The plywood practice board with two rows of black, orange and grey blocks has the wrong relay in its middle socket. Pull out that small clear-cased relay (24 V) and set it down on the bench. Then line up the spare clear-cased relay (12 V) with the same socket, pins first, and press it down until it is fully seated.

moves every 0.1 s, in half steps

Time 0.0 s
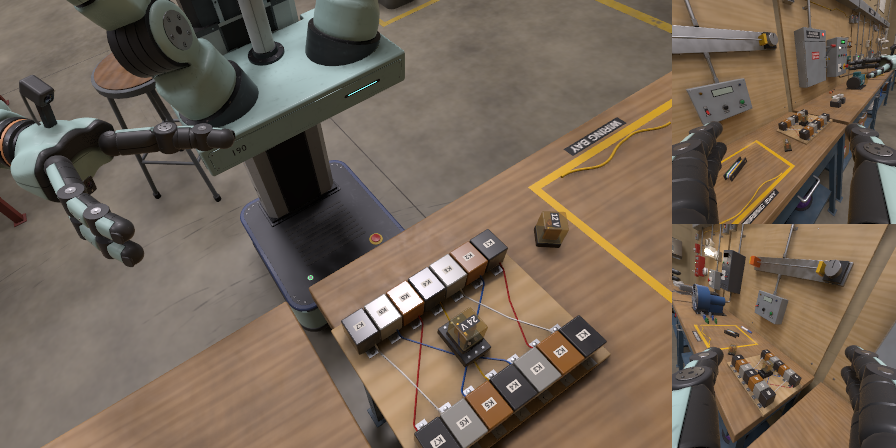C554 R446577322594511469472476407152t500408677i515590678m485590678e371504404 L579578425478515404403509524152t500592677i515409678m485409678e534503505

hold
R505502497501502502500t500504500i500497500m500497500
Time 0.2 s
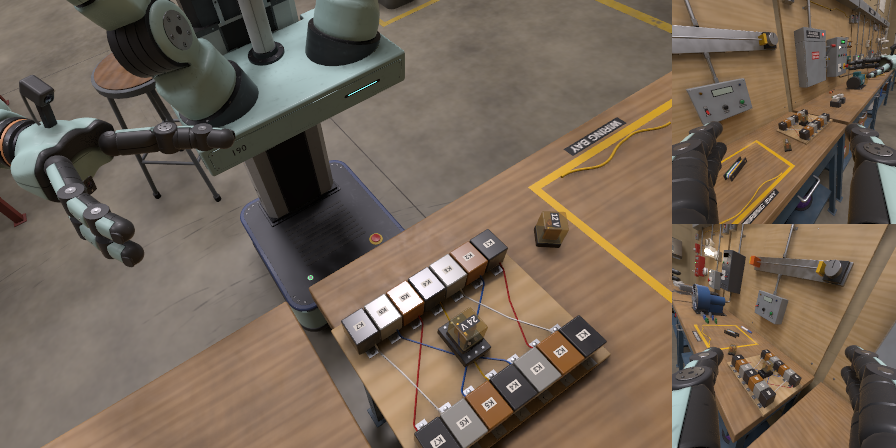C554 R446577322594511469472476407152t500408677i515590678m485590678e371504404 L579578425478515404403509524152t500592677i515409678m485409678e534503505

R513506495503504505500t500507500i500493500m500493500
R527510491507506508500t500509500i500490500m500490500
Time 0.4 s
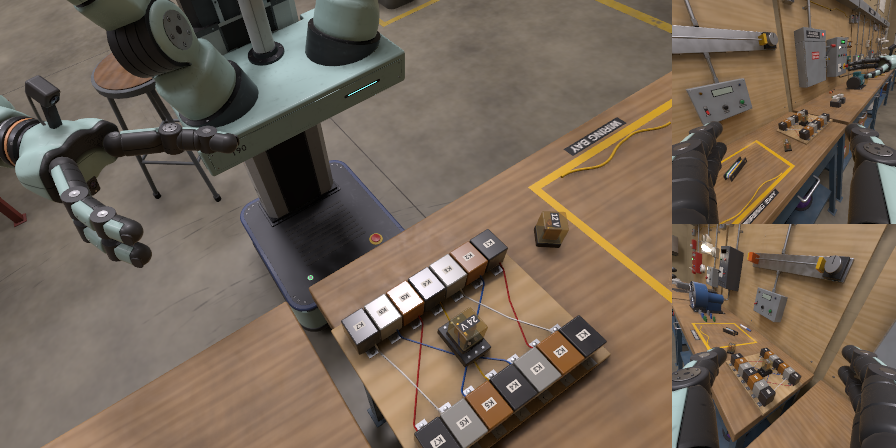C554 R448578321594514467471477407147t500414677i515584679m485584679e371504404 L579578425478515404403509523152t500592677i515409678m485409678e534503505

R542516485511510512500t500510500i500490500m500490500
R552520482513512515500t500509500i500490500m500490500
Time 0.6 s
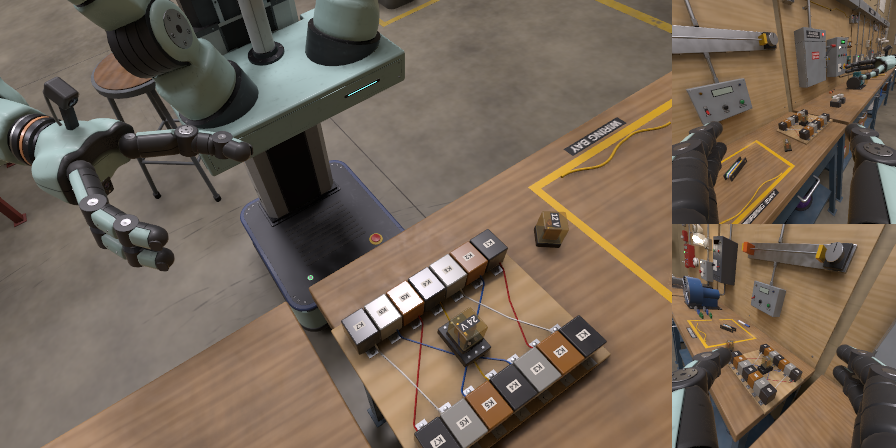C554 R453580319592519465469480407134t500421677i515577679m485577679e372504404 L579578425478515404403509523152t500592677i515409678m485409678e534503505

R556520482514514517500t500507499i500490499m500490499
R558520481515516519500t500506499i500490499m500490499
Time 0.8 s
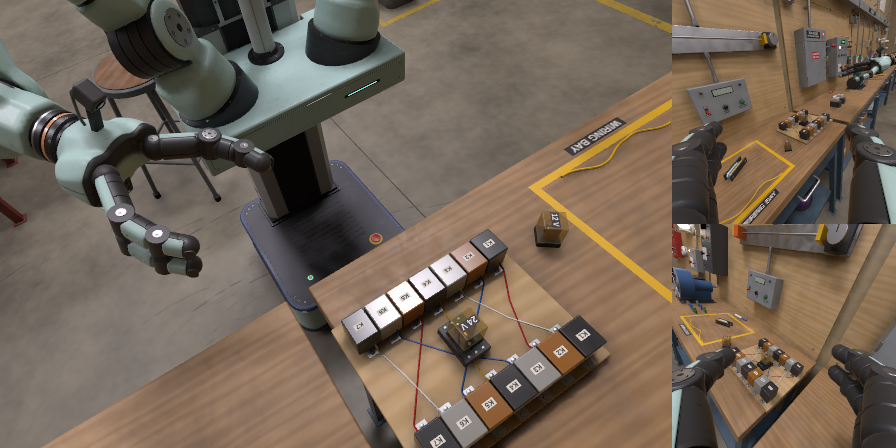C554 R459583317588527462465483408122t500425677i515570678m485570678e373504404 L579578425478515404403509523152t500592677i515409678m485409678e534503505

R558518481515518519500t500506500i500490500m500490500
R559516482514518517500t500507500i500490500m500490500
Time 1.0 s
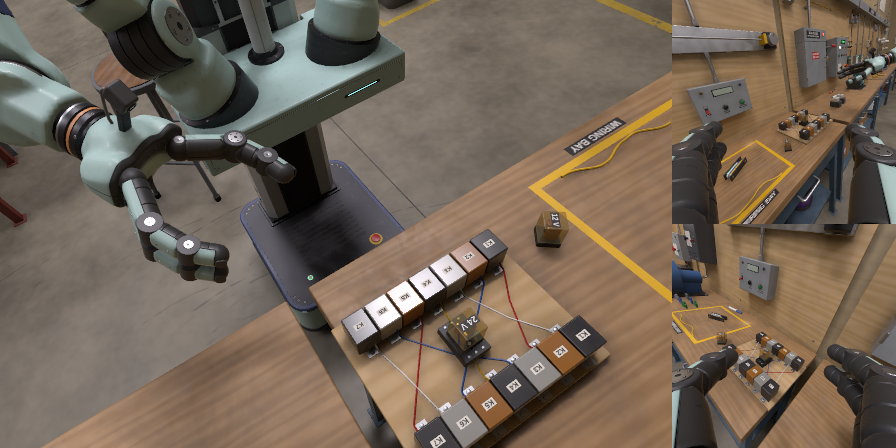C554 R463584316585533459462485409115t500428677i515566678m485566678e374503404 L579578425478515404403509523152t500592677i515409678m485409678e534503505

R561516481514518517500t500508500i500489500m500489500
R561516481516518516500t500508500i500489500m500489500
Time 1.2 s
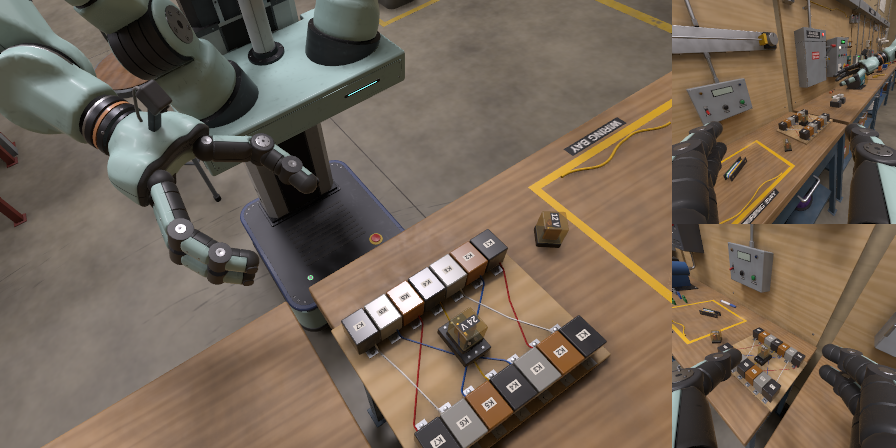C554 R470586314581540456457488410104t500433677i515559678m485559678e375503402 L579578425478515404403509523152t500592677i515409678m485409678e534503505

R559518482516518516500t500508500i500495500m500495500
R556516484515516514500t500508500i500495500m500495500
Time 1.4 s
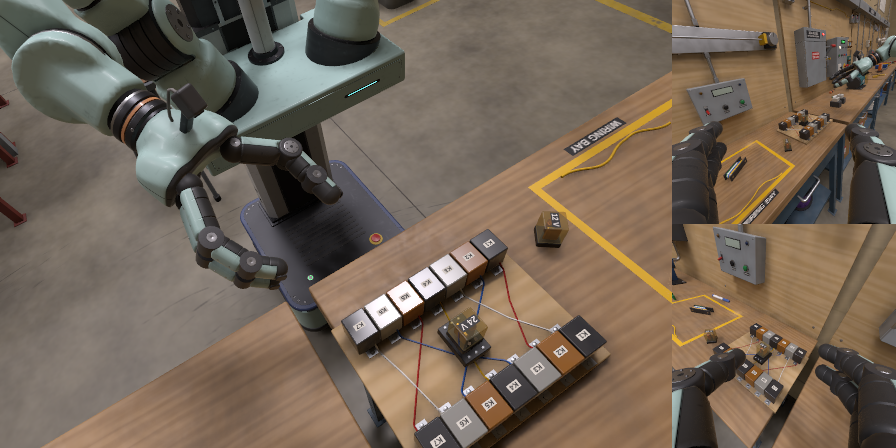C554 R477589311574549454451491413092t500439677i515554678m485554678e377504399 L579578425478515404403509523152t500592677i515409678m485409678e534503505

R550516487514516513500t500509500i500497500m500497500
R544514489511514512500t500503500i500495500m500495500
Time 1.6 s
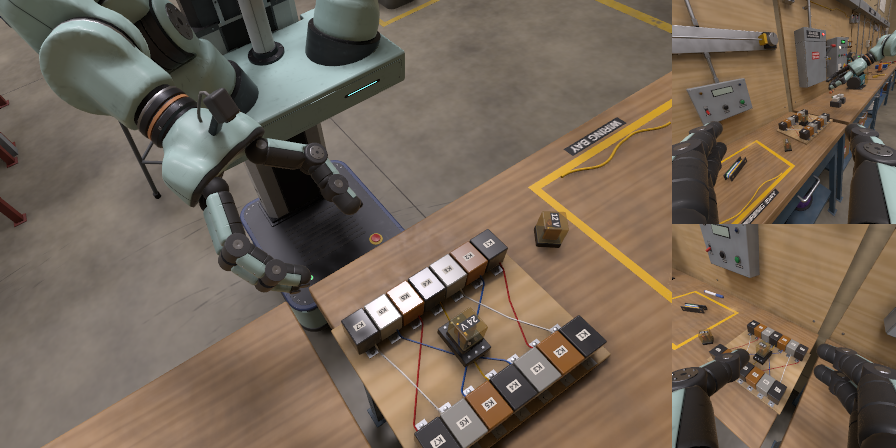C554 R481590310571553453448493415086t500443677i515552678m485552678e380505395 L579578425478515404403509523152t500592677i515409678m485409678e534503505

R535512493510510510500t500497500i500499500m500499500
R526508497508508507500t500499500
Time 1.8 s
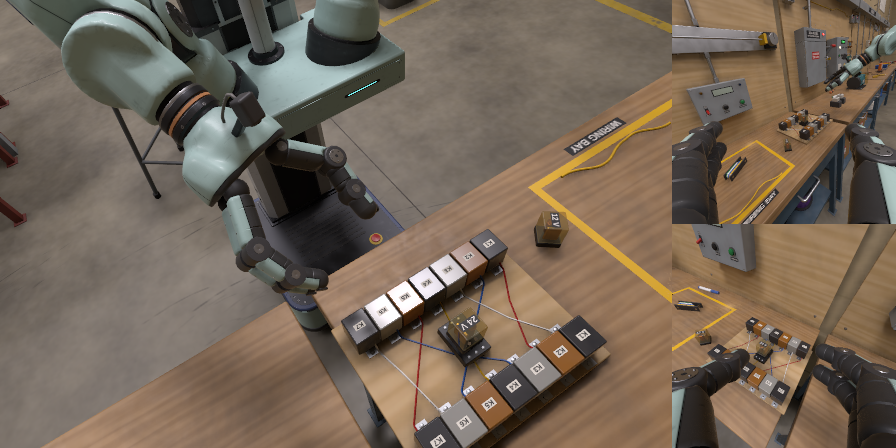C554 R485592309567557452445494417084t500443677i515550678m485550678e382505392 L579578425478515404403509523152t500592677i515409678m485409678e534503505

R520506495506508506500t500504500
R520506495506508506500t500515499i500490499m500490499
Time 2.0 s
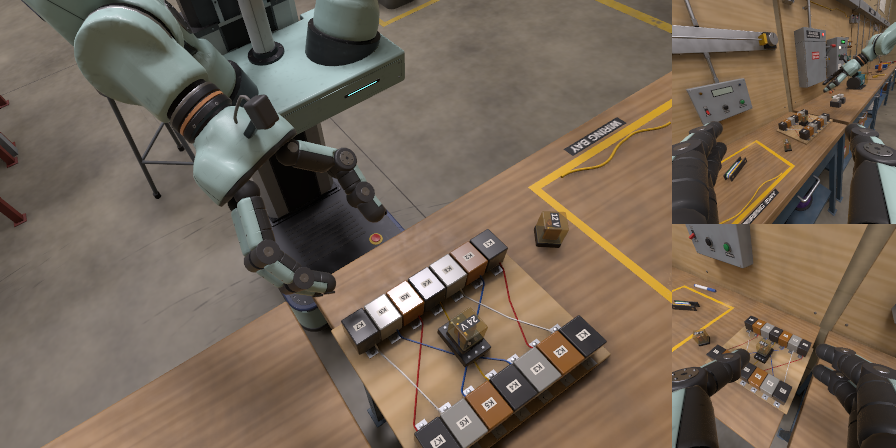C554 R488593309564561452443495418082t500446677i515550678m485550678e385505391 L579578425478515404403509523152t500592677i515409678m485409678e534503505

R522506494506508506500t500501500i500501500m500501500
R525512495506508506500t500499500
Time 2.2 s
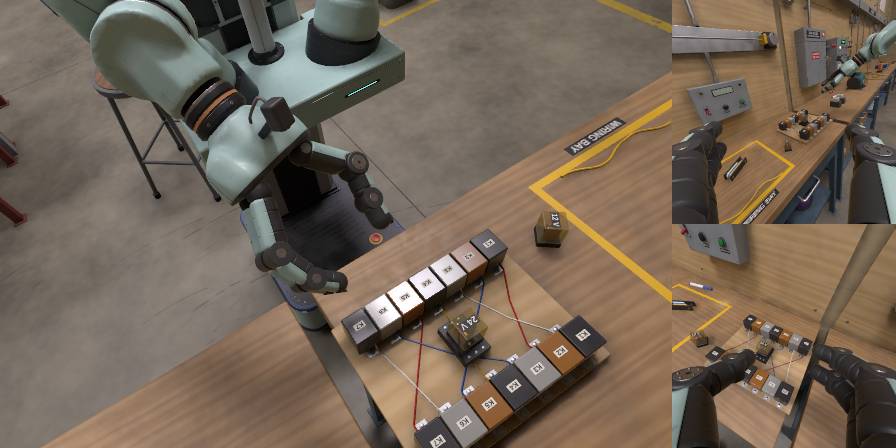C554 R491594308561563452440496420076t500449677i515548678m485548678e388505391 L579578425478515404403509523152t500592677i515409678m485409678e534503505

R539518491510512510500t500498500i500503500m500503500
R553526492517516513500t500499500i500502500m500502500
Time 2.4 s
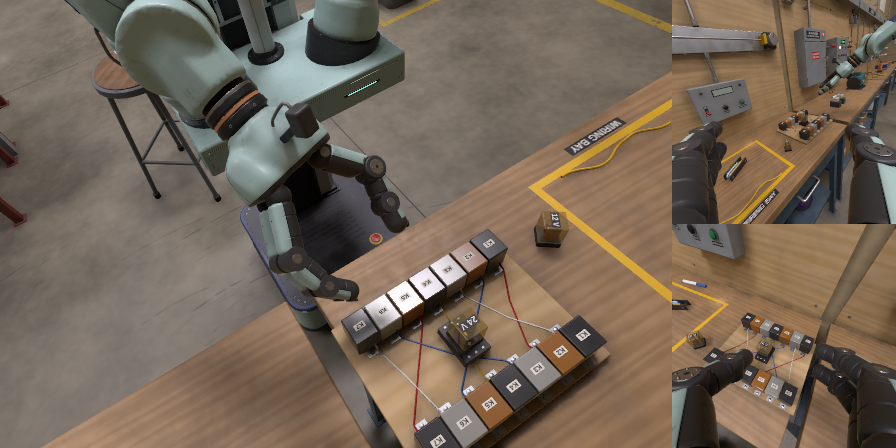C554 R493596308558566452438497422079t500448677i515550678m485550678e393505389 L579577425478515404403509523152t500592677i515409678m485409678e534503505

R560534491520520514500
R560538491518520515500
